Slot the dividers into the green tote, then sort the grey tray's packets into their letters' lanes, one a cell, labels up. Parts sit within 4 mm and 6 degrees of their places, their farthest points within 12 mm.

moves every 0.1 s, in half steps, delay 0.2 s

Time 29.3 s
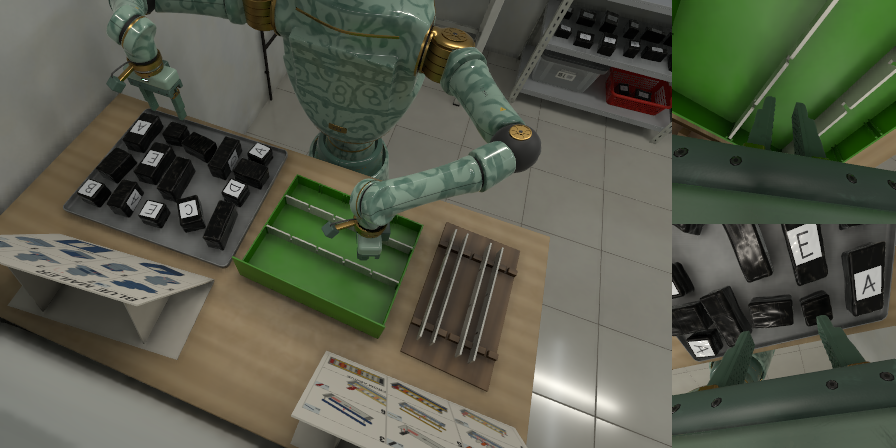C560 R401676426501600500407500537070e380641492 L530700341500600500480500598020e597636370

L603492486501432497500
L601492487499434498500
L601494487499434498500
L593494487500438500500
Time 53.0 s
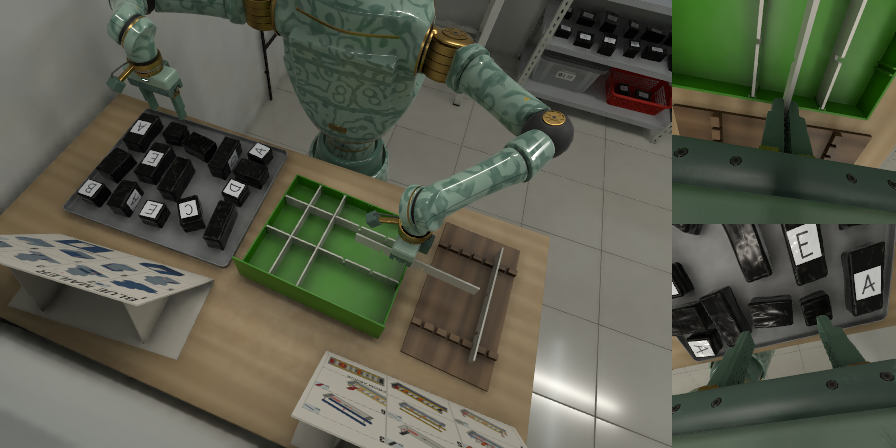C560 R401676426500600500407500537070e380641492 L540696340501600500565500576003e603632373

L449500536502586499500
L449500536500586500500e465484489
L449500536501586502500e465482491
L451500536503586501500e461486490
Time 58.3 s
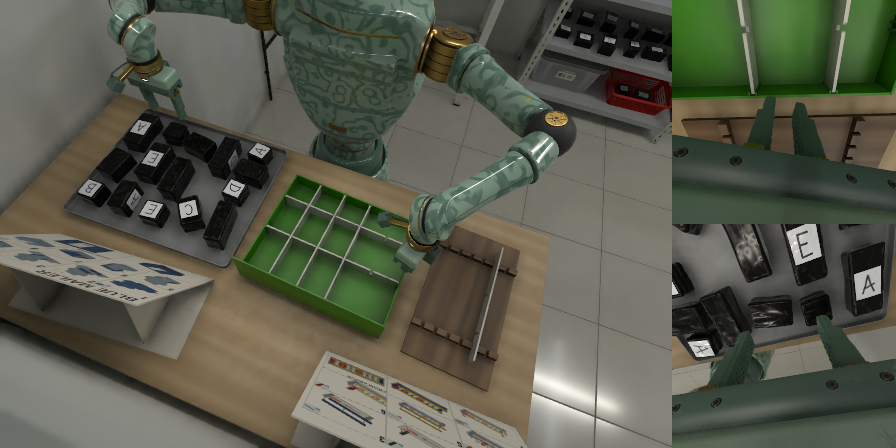C560 R401676426501600500407500537070e380641492 L554699332499600500544500590020e610634377

L567496460499418498500
L567496460497418499500
L567496462497418499500
L569496462499420498500
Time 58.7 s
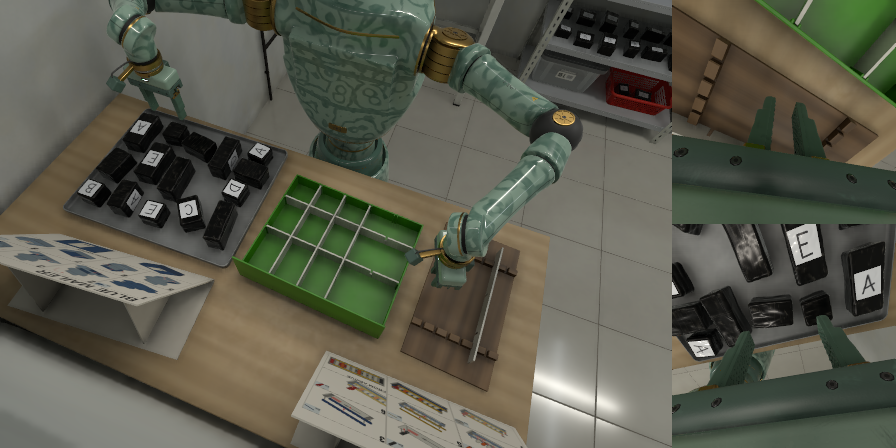C560 R401676426501600500407500537070e380641492 L568699323500600501486499599020e614636379

L569496462499420498500
L565494461499420498500
L562494464497424499500
L555496469497434499500
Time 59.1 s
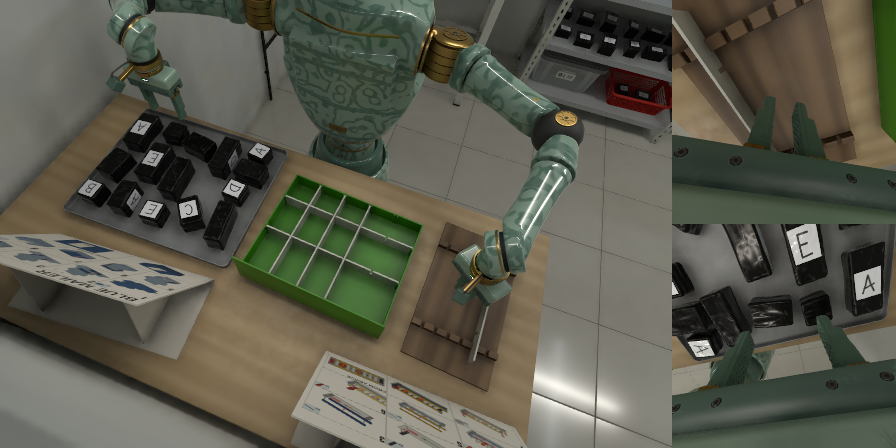C560 R401676426500600500407500537070e380641492 L581698316500600501438499579020e614637379

L541498478499452498500
L525498485499470498500
L513498494499486498500
hold
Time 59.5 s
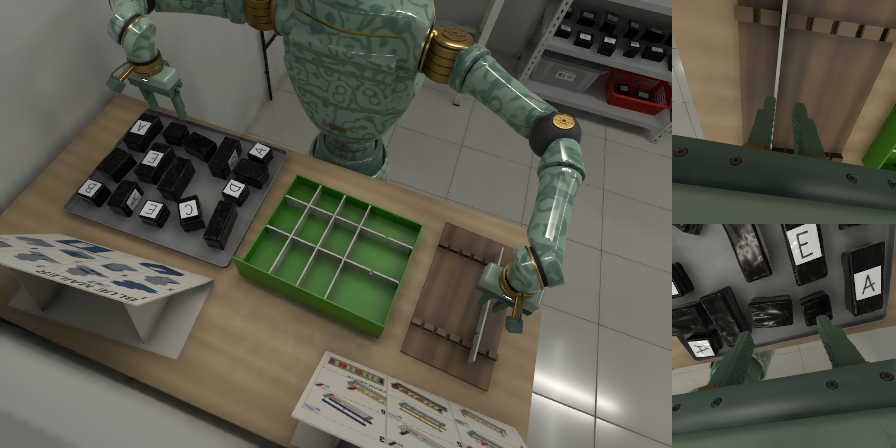C560 R401676426500600500407500537070e380641492 L591698309500600501410500544020e613638378

hold
hold
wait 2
L499498503
hold
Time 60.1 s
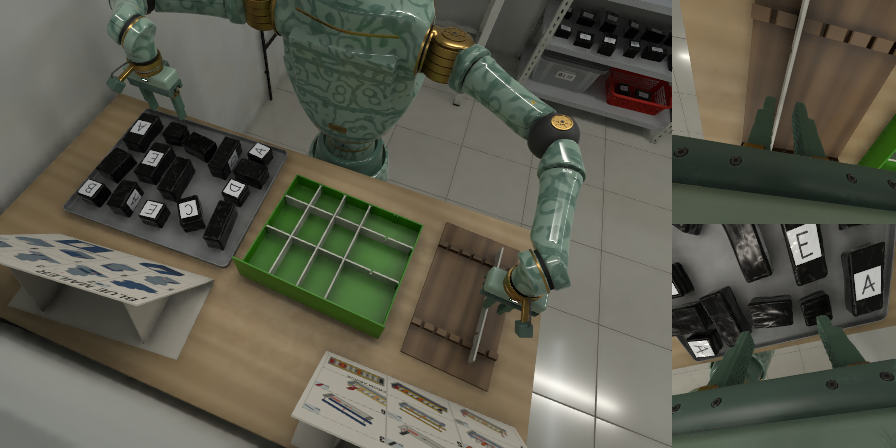C560 R401676426500600500407500537070e380641492 L592698309501600500409500542020e613638378

hold
hold
L500512500
L502528499498498501500
L502546499
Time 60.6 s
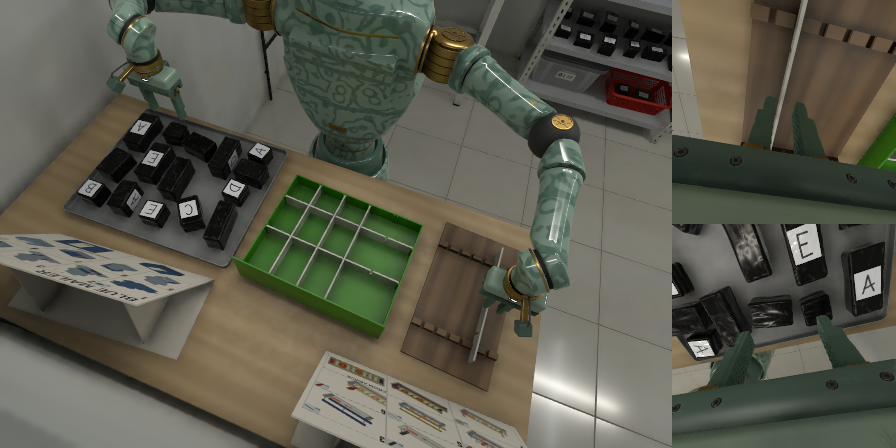C560 R401676426500600500407500537070e380641492 L592698309501600500409500542020e613638378

L501556502
L501550502
L500536500500500500480
hold
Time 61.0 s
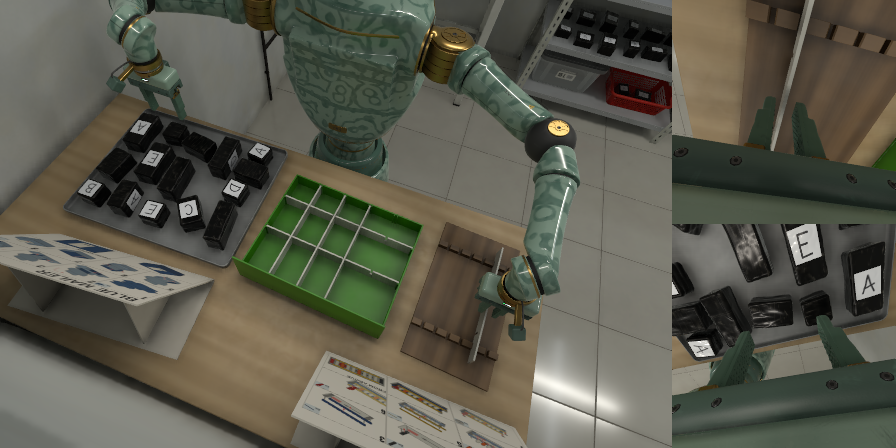C560 R401676426500600500407500537070e380641492 L592708309500600500409500542020e613643378

hold
L501500502
L501498502
L501488502
